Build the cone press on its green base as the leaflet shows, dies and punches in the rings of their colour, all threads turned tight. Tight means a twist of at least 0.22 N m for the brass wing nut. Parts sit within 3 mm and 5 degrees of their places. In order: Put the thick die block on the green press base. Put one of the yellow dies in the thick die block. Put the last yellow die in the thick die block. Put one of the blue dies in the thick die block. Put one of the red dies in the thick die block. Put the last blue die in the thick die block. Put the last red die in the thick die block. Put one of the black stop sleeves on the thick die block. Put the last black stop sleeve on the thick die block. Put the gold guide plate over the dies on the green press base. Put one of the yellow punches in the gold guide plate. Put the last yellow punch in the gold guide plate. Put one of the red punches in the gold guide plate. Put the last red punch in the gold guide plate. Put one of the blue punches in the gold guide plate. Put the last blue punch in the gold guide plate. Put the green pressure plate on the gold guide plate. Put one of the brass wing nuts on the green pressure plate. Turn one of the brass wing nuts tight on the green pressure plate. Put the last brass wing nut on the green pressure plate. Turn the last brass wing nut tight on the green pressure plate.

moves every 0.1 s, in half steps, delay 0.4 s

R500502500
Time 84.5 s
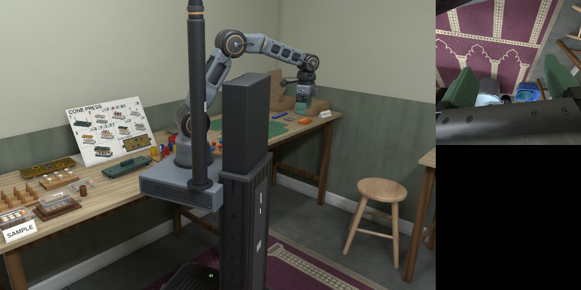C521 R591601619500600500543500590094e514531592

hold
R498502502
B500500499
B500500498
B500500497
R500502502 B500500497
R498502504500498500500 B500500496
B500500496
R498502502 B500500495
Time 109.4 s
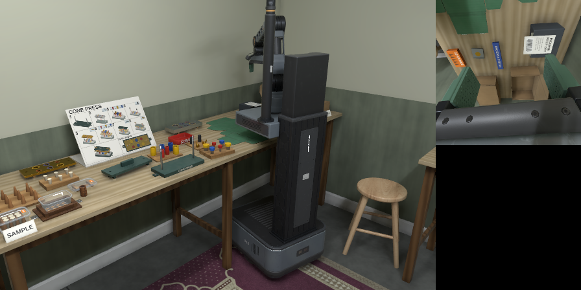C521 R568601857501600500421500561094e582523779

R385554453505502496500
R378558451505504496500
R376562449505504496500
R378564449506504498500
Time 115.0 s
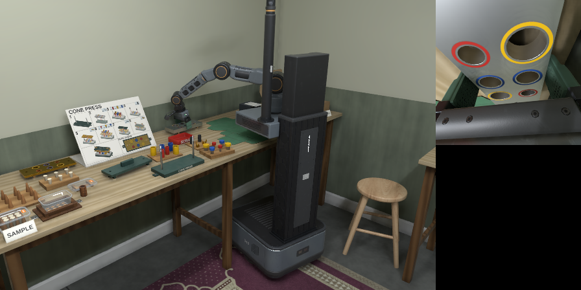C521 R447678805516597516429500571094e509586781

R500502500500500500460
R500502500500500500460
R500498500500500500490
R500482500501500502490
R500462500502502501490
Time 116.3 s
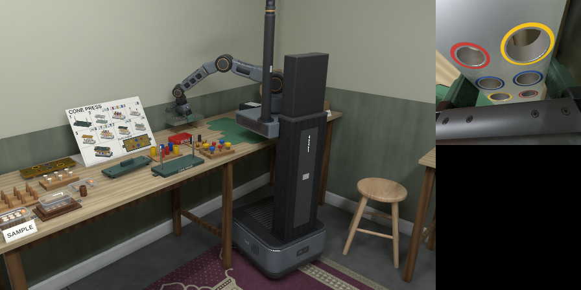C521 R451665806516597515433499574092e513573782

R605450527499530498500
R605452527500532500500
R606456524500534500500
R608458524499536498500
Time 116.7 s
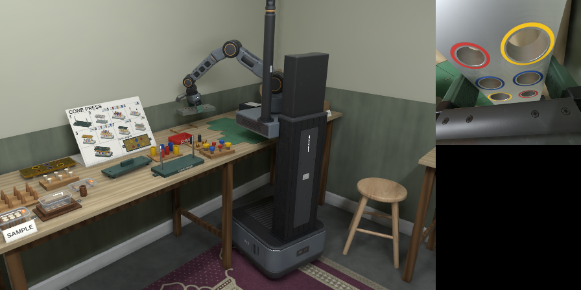C521 R470651812518598512447499585092e525553784

R610460521499536498500
R612462521499538498500
R611464517501538498500
R611466517501538498500
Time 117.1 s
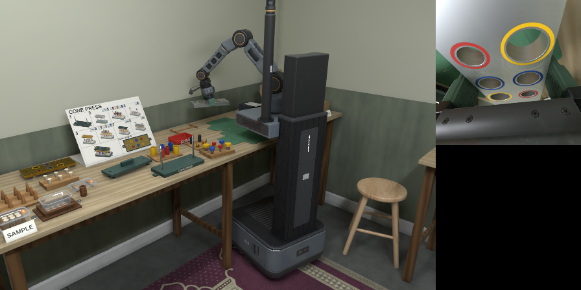C521 R491642818520598507467500595092e539540786

R612468515500540500500
R614470514500540500500
R613472512499540498500
R613472510499540498500
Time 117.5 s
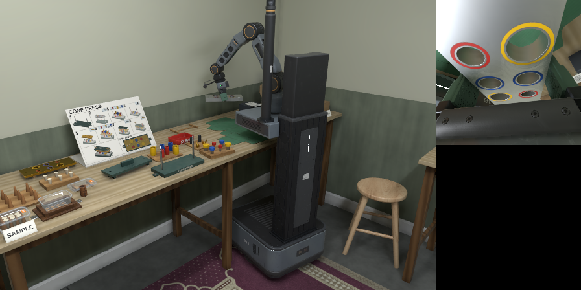C521 R514635822522598502494500600092e554531785

R614472508499540498500
R614474508499540498500
R614476506499540498500
R613478504500538500500
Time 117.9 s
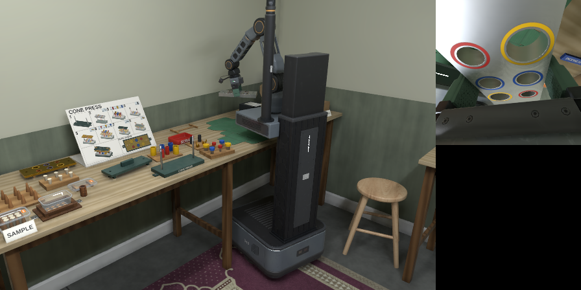C521 R537630825521598495522500597092e569525781

R616478501500538500500
R616478499499538498500
R616480499499536498500
R615484497499534498500
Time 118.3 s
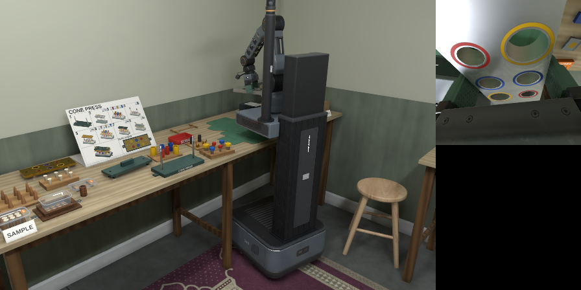C521 R561625826519598489550500587092e579522774

R615486495499532498500
R615486495499532498500
R616488493499530498500
R618492490499528498500
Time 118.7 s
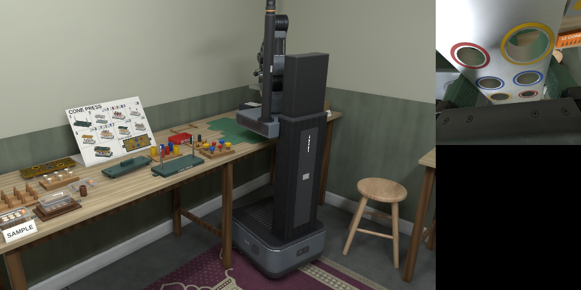C521 R587622826514598484573500568092e585522768

R617498488499524498500
R615502489499522498500
R603508488499518498500
R586514489500516500500
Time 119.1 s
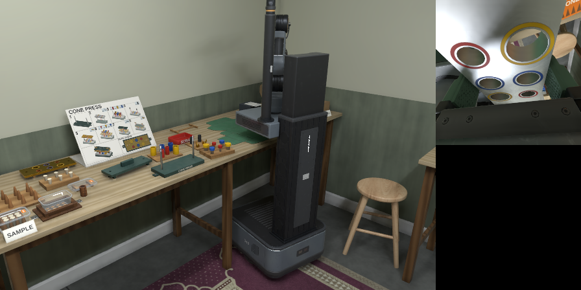C521 R608620825511598482585500552092e586522768

R560522492500510500500
R536524496499506498500
R516514500
hold
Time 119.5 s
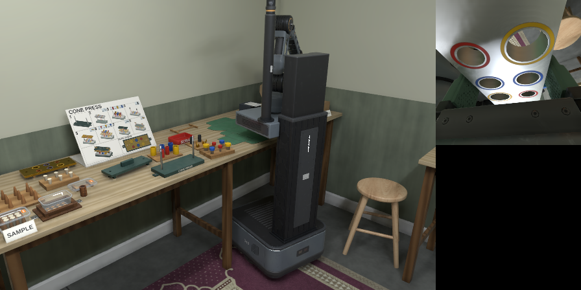C521 R631621822508598480593500538092e592523774

R502496501500500500500
hold
hold
hold
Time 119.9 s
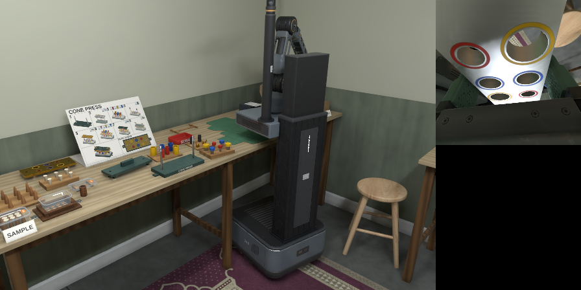C521 R639626821507598479595500532092e597524779

R498496501 B499500500
B495500500
B488500500
B481500500
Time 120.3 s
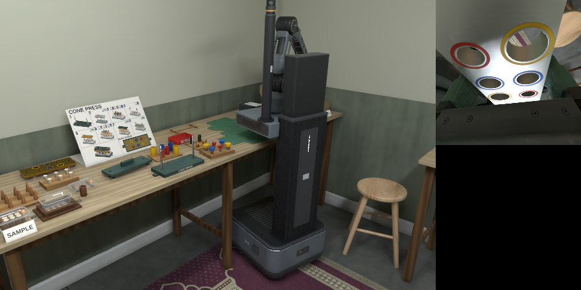C521 R640626821507598479595500532092e597524779

R501496498 B475500501
B469500501
B463500501
B457500501
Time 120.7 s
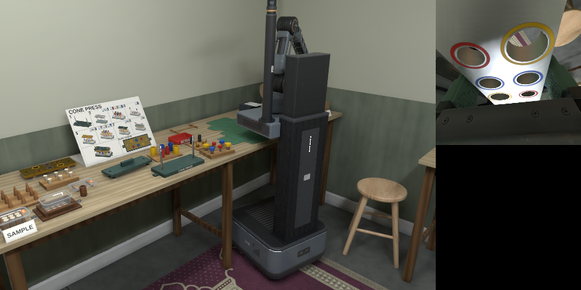C521 R641626819507598479595500532092e598524778

B452500502
B447500502
B442500501
B438500501
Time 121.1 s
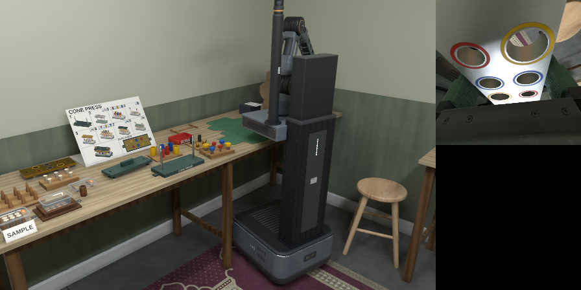C521 R649626807507598479595500532092e605524767

B435500501
B431500501
B428500501
B426500502
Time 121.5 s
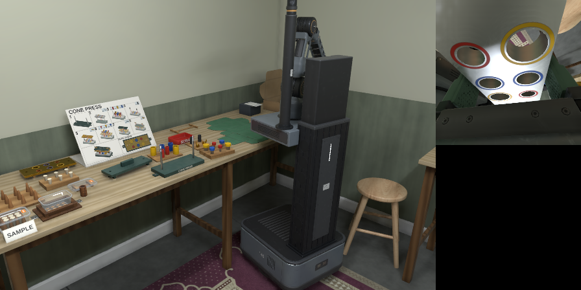C521 R661626788507598479595500533092e617524749

B425500502
B424500502
B423500501
B423500501
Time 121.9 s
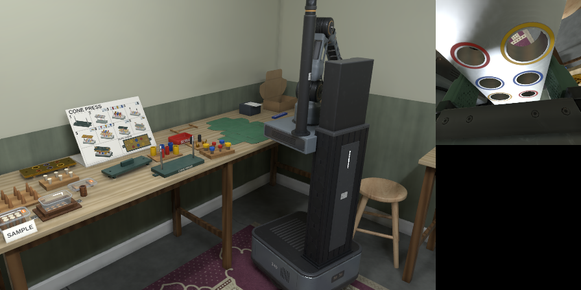C521 R676626764507598479594500533092e632524725

B424500501
B425500501
B426500501
B428500501
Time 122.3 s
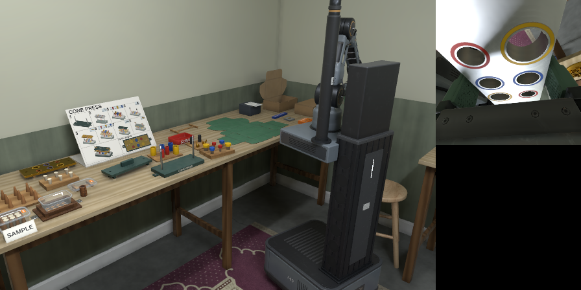C521 R693626738507598479594500533092e649524699

B431500502
B435500502
B438500501
B443500501
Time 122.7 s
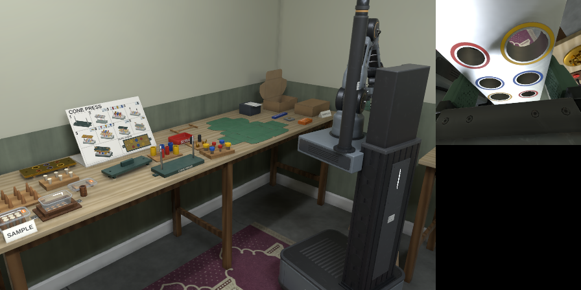C521 R710626711508598480594500534092e666524672

B447500501
B452500501
B457500501
B463500500
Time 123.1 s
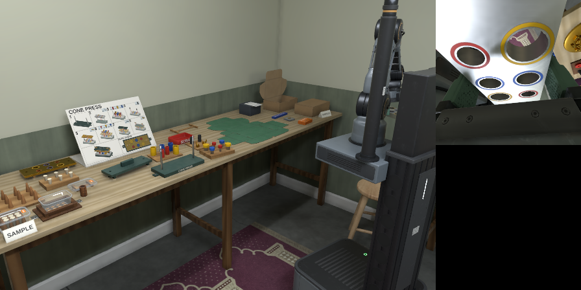C521 R726626687508598480594500534092e684524644

B469500500
B475500500
B481500500
B488500500
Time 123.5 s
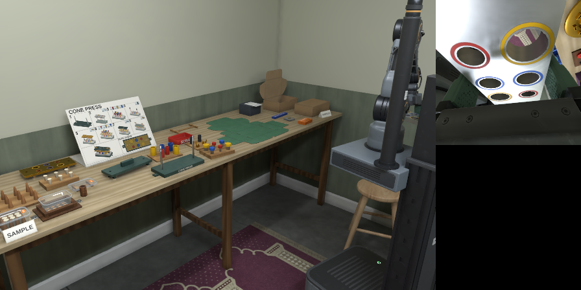C521 R735626673508598480594500534092e692524632

B495500500
B501500502
B506500508
B511500515
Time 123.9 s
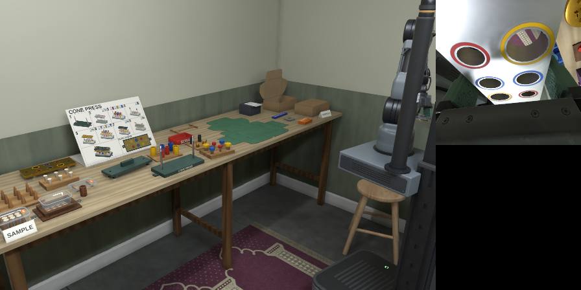C521 R740626665508598480594500534092e698524623

B516500523
B521500530
B526500537
B530501544
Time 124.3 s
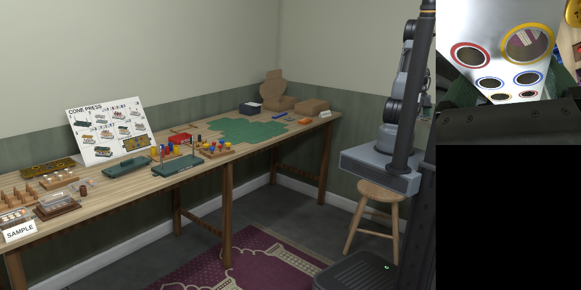C521 R739626666508598480593500536092e698524623

B535501551
B539502557
R496496500 B543502561
B546503566
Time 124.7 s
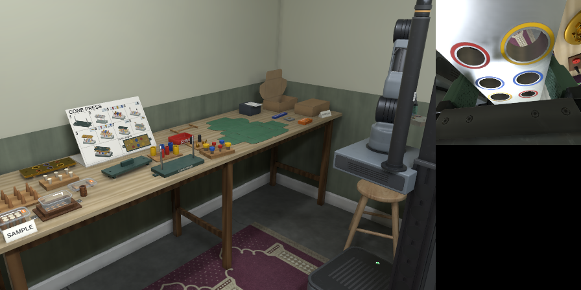C521 R727626677510598481590500544092e691524629

R498496500 B550503570
B553503575
B555504578
B557504583
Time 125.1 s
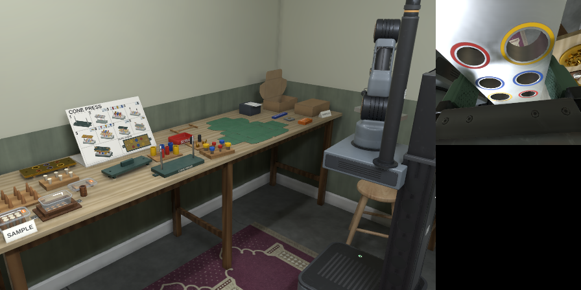C521 R701626695513598482581500558092e676524641

B559505585
B561505586
B561505587
B562505587
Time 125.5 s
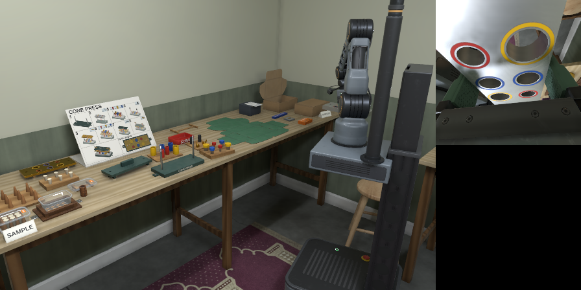C521 R659626712517598486564500577092e645524654

B562505588
B562505587
B561505586
B560505585
